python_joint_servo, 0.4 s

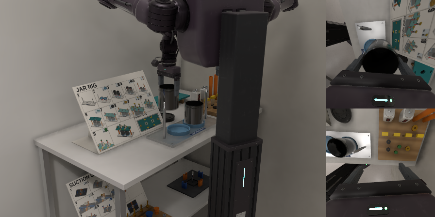R joints 111 68 -121 127 -76 0 -63, 365 -278 229, 0 0 -100, 49 -87 0, 106. L joints 105 21 -122 128 -61 -4 115, 306 69 185, 0 0 -100, 98 22 0, 95. Torso joints 867. Base. Camera -1086 818 653, 84 -43 -33, -46 -89 0
right.servo_j([1.941, 1.189, -2.113, 2.213, -1.335, -0.009, -1.102])
right.gripper.move(0.106)
left.servo_j([1.837, 0.359, -2.123, 2.234, -1.056, -0.074, 2.009])
left.gripper.move(0.095)
torso.move(0.867)
base.move(0.000, 0.000, 0.000)

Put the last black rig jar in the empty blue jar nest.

right.servo_j([1.939, 1.186, -2.113, 2.213, -1.332, -0.010, -1.100])
left.servo_j([1.650, 0.159, -2.183, 2.131, -1.004, -0.238, 2.082])
left.gripper.move(0.080)
